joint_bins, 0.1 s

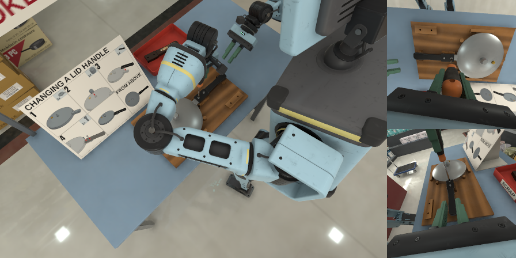R joints 63 61 -62 127 -86 41 -32, 380 -101 127, 13 83 -54, 99 -16 0, 20. L joints 108 26 -83 112 -87 97 -115, 401 74 193, 1 1 -100, 35 94 1, 33. Torso joints 478. Base. Camera 147 487 952, 20 -29 -94, -83 -56 0

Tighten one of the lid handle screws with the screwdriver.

128 128 128 128 128 128 128 46 128 128 128 129 127 129 85 1 128 128 128 128
